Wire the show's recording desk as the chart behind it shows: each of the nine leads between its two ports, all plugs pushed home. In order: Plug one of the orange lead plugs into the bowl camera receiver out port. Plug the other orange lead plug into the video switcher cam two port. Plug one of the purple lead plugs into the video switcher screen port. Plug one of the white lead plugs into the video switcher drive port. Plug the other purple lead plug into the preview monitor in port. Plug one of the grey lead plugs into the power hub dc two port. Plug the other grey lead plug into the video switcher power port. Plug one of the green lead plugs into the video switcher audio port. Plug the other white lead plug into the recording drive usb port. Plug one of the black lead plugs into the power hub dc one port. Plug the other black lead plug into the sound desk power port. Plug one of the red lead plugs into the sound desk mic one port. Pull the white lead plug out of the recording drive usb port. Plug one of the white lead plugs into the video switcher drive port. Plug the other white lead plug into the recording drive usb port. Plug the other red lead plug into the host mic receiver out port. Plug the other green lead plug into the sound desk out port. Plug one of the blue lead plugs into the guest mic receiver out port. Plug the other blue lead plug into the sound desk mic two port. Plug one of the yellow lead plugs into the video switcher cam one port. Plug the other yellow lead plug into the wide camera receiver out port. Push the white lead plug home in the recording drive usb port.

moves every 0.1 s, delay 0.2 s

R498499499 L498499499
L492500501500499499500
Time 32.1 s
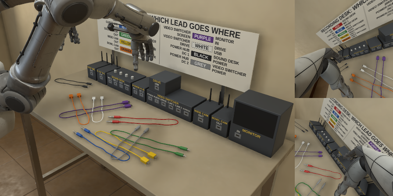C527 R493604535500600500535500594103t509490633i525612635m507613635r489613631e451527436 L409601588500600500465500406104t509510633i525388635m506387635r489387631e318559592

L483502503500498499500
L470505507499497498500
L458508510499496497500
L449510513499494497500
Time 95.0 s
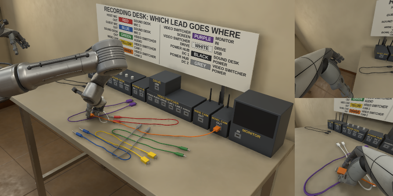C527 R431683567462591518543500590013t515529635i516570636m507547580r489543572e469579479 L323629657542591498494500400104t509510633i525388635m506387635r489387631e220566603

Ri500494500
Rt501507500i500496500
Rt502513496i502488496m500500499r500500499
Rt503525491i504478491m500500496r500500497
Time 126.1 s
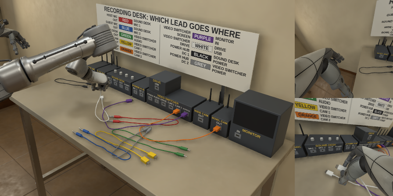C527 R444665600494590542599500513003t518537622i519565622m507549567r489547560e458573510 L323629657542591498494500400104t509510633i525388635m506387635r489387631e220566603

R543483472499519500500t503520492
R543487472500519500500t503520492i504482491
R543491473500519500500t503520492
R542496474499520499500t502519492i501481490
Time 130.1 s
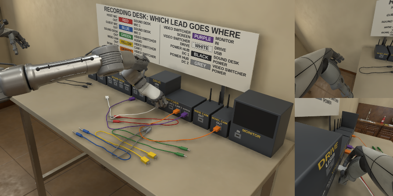C527 R517677578528591530573500432003t518538622i520565623m507549567r489547560e464593507 L323628657542591498494500400104t509510633i525388635m506387635r489387631e220566603

hold
R502500501
hold
R501500500
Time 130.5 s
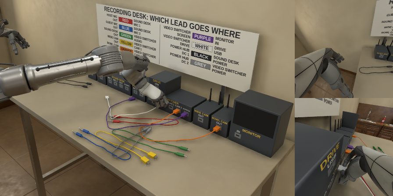C527 R518677579528591531573500432003t518538621i520565623m507549567r489547560e464593507 L323628657542591498494500400104t509510633i525388635m506387635r489387631e220566603

hold
hold
hold
Rt502513495i501487494
Rt500503499i500497499
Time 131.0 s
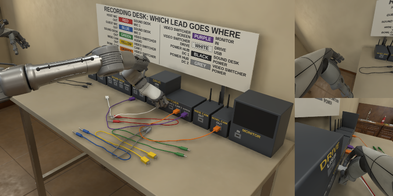C527 R517677579529591531573500432003t518538621i520565623m507549567r489547560e464592507 L323629657542591498494500400104t509510633i525388635m506387635r489387631e220566603

Rt500499500i501500500
Ri501501500
Rt500499500
Ri500501500
Rt500498500i500502500
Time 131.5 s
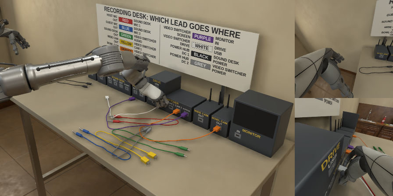C527 R518678579528591531574500432006t517536622i520567623m507549567r489547560e464593507 L323629658542591498494500400104t509510633i525388635m506387635r489387631e220566603

hold
hold
R499499498t500499500m500499504r500498504
Rt500499500i499500500m500499506r500499505
Rt500498500m500499506r500499507
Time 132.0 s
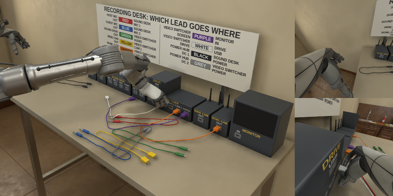C527 R518678579528591531574500432008t517534622i520569623m507549567r489546560e464592507 L323629657542591498494500400104t509510633i525388635m506387635r489387631e220566602

R499497497i499500500m500500507r500499506
R498489495m500500506r500499505
R494481492m500500505r500499504
R486474486
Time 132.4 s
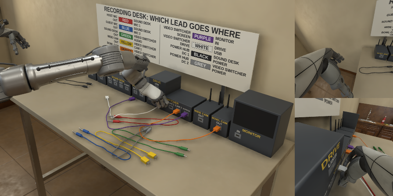C527 R517677579528591531574500432010t517532622i519569623m507548576r489544568e464591506 L323629657542591498494500400104t509510633i525388635m506387635r489387631e220566602

R477472479500501501500
R468474475500504501500m500500501
R461478475500507500500
R460482478500508500500
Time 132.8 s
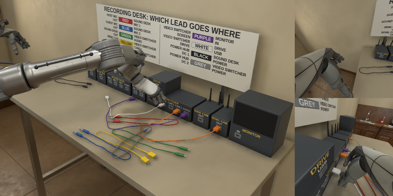C527 R510667572529591531573500431010t517532622i518569623m507547579r489544571e466581497 L323629657542591498494500400104t509510633i525388635m506387635r489387631e220566602

R464485481499507501500
R472490486499505501500e497489499
R480493489499504501500
R486495492499503501500
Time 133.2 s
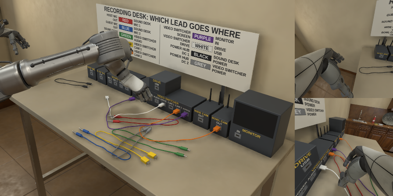C527 R495659564532590528566500425010t517532622i518569623m507547580r489544571e465574494 L323629657542591498494500400104t509510633i525388635m506387635r489387631e220566603

R491496494500503501500
R494498496
R496498497
hold
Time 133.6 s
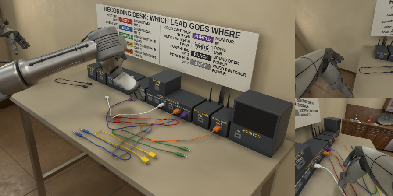C527 R490658561533591527563501422010t517532622i518569623m507547580r489544571e465573493 L323629657542591498494500400104t509510633i525388635m506387635r489387631e220567603

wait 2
Rt500500501i499501501
Rt499495505i498507506
Rt496483512i497522512
Rt494468511i498532510
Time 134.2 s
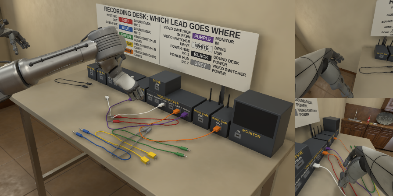C527 R489657561532591527563501422010t517532622i518570624m507547580r489544571e465572493 L323629657542591498494500400104t509510633i525388635m506387635r489387631e220567603

Rt494465505i500533503
Rt496475500i501520499
Ri501509499
hold
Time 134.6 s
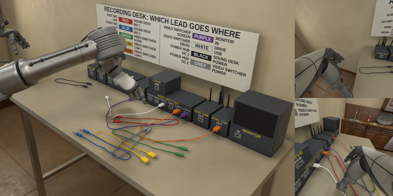C527 R489657561532591527563501422064t510497634i516607635m507547580r489544571e465572493 L323629657542591498494500400104t509510633i525388635m506387635r489387631e220567603

hold
Rt500499500 B500502500
B500511500
B500525500
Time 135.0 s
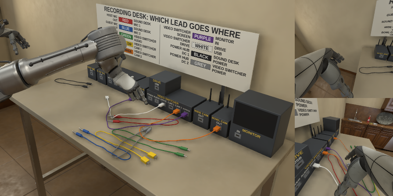C527 R489657561532591527563501422072t509490633i516610635m507547580r489544571e465572493 L323629657542591498494500400104t509510633i525388635m506387635r489387631e219567603

B501540499
R495497503499500499500 B501550499
B501556500
B501556500
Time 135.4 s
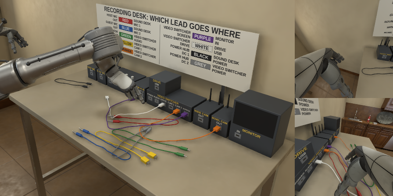C527 R481658568532591527563501422073t509490633i516610635m507547580r489544571e454572503 L316628665542591498494501400104t509510633i525388635m506387635r489387631e209566613

B501551499
B501540499
B500525500
hold
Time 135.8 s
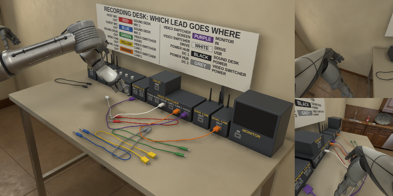C527 R464657584533591526562500422073t509490633i516610635m507547580r489544571e439572517 L298629682543590497494500400104t509510633i525388635m506387635r489387631e194567628

hold
hold
hold
hold
